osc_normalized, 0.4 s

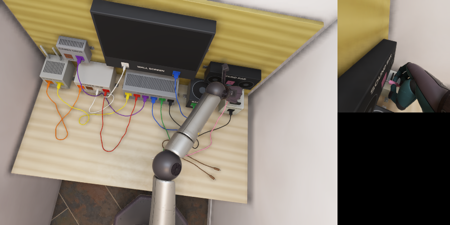R 804 -261 202, 48 -2 -88, -4 -100 0, 0, tips 18 37 106, 19 56 107, 7 45 63, -10 43 56, -22 42 51. Base. Camera 313 88 1158, 33 -7 -94, 11 -99 11

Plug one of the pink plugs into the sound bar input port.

[0.021, 0.002, 0.000, -0.002, -0.012, -0.015, 1.00, 0.000, 0.000, 0.000, 0.000, 0.000, 0.000, 0.000, 0.000, 0.000, 0.000, 0.000, 0.000, 0.000, 0.000, 0.000, 0.000, 0.000, 0.000]
